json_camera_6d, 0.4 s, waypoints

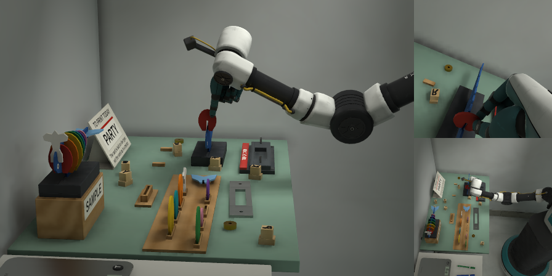R 16 -67 1714, -25 90 35, 18 -31 93, 0, tips 15 40 124, 16 55 125, 7 45 63, -10 42 57, -22 41 51. Base. Camera 1326, 0 -96 -26
{"arm": {"position": [0.016, -0.067, 1.714], "rotation": [-0.951, -0.296, 0.089, 0.184, -0.311, 0.932], "gripper": 0.000, "thumb": [0.015, 0.040, 0.124], "index": [0.016, 0.055, 0.125], "middle": [0.007, 0.045, 0.063], "ring": [-0.010, 0.042, 0.057], "little": [-0.022, 0.041, 0.051]}, "base": [0.000, 0.000, 0.000]}

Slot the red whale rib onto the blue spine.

{"arm": {"position": [0.017, -0.029, 1.724], "rotation": [-0.949, -0.301, 0.088, 0.184, -0.308, 0.934], "gripper": 0.000, "thumb": [0.016, 0.048, 0.122], "index": [0.017, 0.047, 0.123], "middle": [0.007, 0.045, 0.063], "ring": [-0.010, 0.043, 0.056], "little": [-0.021, 0.040, 0.052]}, "base": [0.000, 0.000, 0.000]}
